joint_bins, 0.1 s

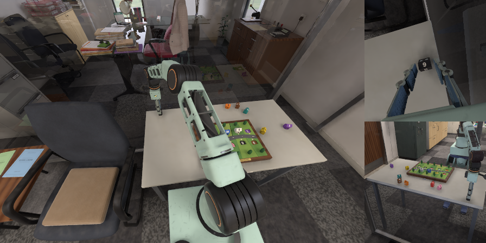R joints -11 64 17 54 -17 64 -64, 656 212 774, -1 0 -100, 100 1 -1, 46. Torso joints 281. Base. Camera -4 126 1412, 63 -8 -77, -12 -99 0

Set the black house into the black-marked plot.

128 129 128 128 128 127 128 85 128 128 128 128
